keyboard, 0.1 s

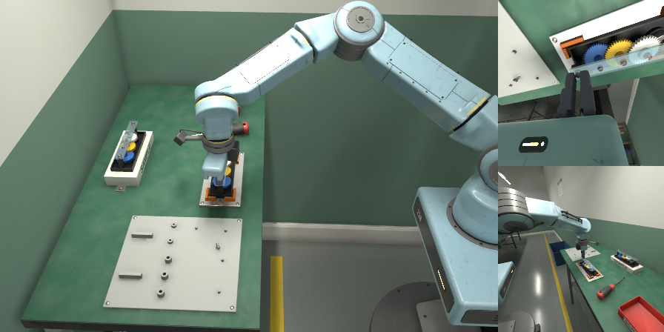R -65 679 767, 0 100 0, 13 0 99, 7. Base. Camera 741, 0 65 76, 100 0 0

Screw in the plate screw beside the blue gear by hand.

> d1 e5 x7
